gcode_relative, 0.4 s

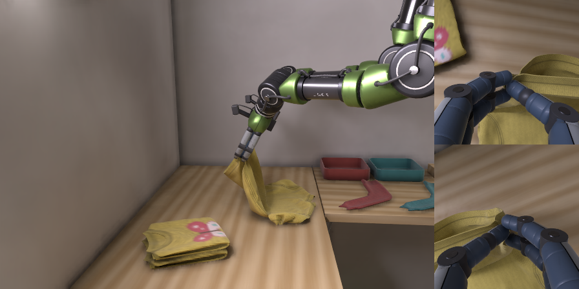R 583 -261 185, 48 2 -88, -14 -98 -10, 0, tips 0 -6 144, 12 3 147, -12 4 145. L 555 -43 186, 46 2 -89, 14 -99 5, 0, tips 0 8 144, 12 -2 146, -12 -1 145. Base. Camera 283 991 467, 31 -92 -23, -95 -31 -3

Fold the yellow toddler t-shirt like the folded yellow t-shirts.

T1 G91 G1 X36.2 Y4.7 Z-34.2 A-0.7 B2.6 C-0.6 S0.6
T2 G91 G1 X36.5 Y4.0 Z-34.3 A-0.6 B2.0 C-0.7 S0.3
